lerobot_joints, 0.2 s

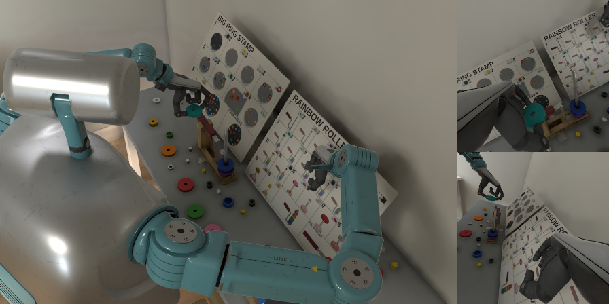R joints 81 60 -73 97 100 -57 1, 520 -230 1003, -18 26 -95, 82 57 0, 12, tips 17 28 106, 17 67 107, 6 43 74. L joints 68 53 -63 108 66 -58 41, 528 175 972, -8 -30 -95, -96 27 0, 26, tips 17 -18 107, 16 -74 107, 6 -44 63. Torso joints 310. Base. Camera -254 -628 1975, 53 45 -72, 66 -75 1
{"right_j1.pos": 80.6, "right_j2.pos": 60.2, "right_j3.pos": -72.6, "right_j4.pos": 96.7, "right_j5.pos": 99.7, "right_j6.pos": -56.6, "right_j7.pos": 1.4, "right_grip.pos": 13, "right_thumb_x.pos": 17.3, "right_thumb_y.pos": 27.7, "right_thumb_z.pos": 106.1, "right_index_x.pos": 17.4, "right_index_y.pos": 66.6, "right_index_z.pos": 107.5, "right_middle_x.pos": 6.3, "right_middle_y.pos": 43.3, "right_middle_z.pos": 74.5, "left_j1.pos": 67.9, "left_j2.pos": 53.1, "left_j3.pos": -62.9, "left_j4.pos": 107.5, "left_j5.pos": 66.1, "left_j6.pos": -58.1, "left_j7.pos": 41.3, "left_grip.pos": 27, "left_thumb_x.pos": 16.5, "left_thumb_y.pos": -18.3, "left_thumb_z.pos": 106.9, "left_index_x.pos": 16.3, "left_index_y.pos": -74.5, "left_index_z.pos": 107.4, "left_middle_x.pos": 6.5, "left_middle_y.pos": -44.4, "left_middle_z.pos": 63.2, "t1.pos": 310.3, "forward.pos": 0.0, "left.pos": 0.0, "turn_left.pos": 0.0}

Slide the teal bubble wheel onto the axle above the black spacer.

{"right_j1.pos": 80.4, "right_j2.pos": 60.1, "right_j3.pos": -72.7, "right_j4.pos": 96.6, "right_j5.pos": 99.7, "right_j6.pos": -56.5, "right_j7.pos": 1.3, "right_grip.pos": 13, "right_thumb_x.pos": 17.3, "right_thumb_y.pos": 27.6, "right_thumb_z.pos": 106.0, "right_index_x.pos": 17.3, "right_index_y.pos": 66.6, "right_index_z.pos": 107.4, "right_middle_x.pos": 6.5, "right_middle_y.pos": 43.4, "right_middle_z.pos": 74.2, "left_j1.pos": 72.2, "left_j2.pos": 46.5, "left_j3.pos": -64.7, "left_j4.pos": 107.9, "left_j5.pos": 64.1, "left_j6.pos": -62.5, "left_j7.pos": 46.2, "left_grip.pos": 12, "left_thumb_x.pos": 16.6, "left_thumb_y.pos": -22.1, "left_thumb_z.pos": 106.0, "left_index_x.pos": 16.8, "left_index_y.pos": -69.9, "left_index_z.pos": 106.4, "left_middle_x.pos": 6.5, "left_middle_y.pos": -44.5, "left_middle_z.pos": 63.2, "t1.pos": 311.4, "forward.pos": 0.0, "left.pos": 0.1, "turn_left.pos": 0.0}
